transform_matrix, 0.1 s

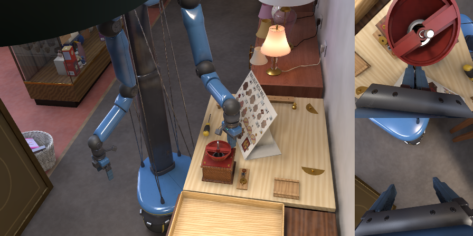R 131 -449 726, 0 0 -100, 98 22 0, 94. L 564 83 942, -1 0 -100, -100 3 1, 8. Base. Camera 1556 -715 2111, -70 37 -61, 53 84 -10
right matrix: -0.221 0.975 0.001 0.131 0.975 0.221 -0.003 -0.449 -0.003 0.000 -1.000 0.726; gripper: 0.094
left matrix: -0.033 -0.999 -0.010 0.564 -0.999 0.033 0.003 0.083 -0.002 0.010 -1.000 0.942; gripper: 0.008
base: 0.000 0.000 0.000

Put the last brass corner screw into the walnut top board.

right matrix: -0.221 0.975 0.001 0.132 0.975 0.221 -0.003 -0.449 -0.003 0.000 -1.000 0.726
left matrix: -0.033 -0.999 -0.017 0.563 -0.999 0.033 0.005 0.082 -0.005 0.017 -1.000 0.937; gripper: 0.000
